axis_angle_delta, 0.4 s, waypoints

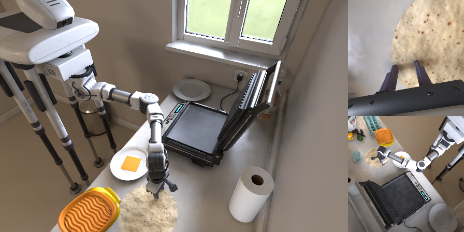R 808 -228 14, 1 0 -100, 0 -100 0, 38. Camera 1064 -603 880, -33 66 -68, 89 45 1

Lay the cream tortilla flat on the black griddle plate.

position: 0.1 0.0 -0.7; rotation: 0.83 0.56 0.01 0.6; gripper: 2.8
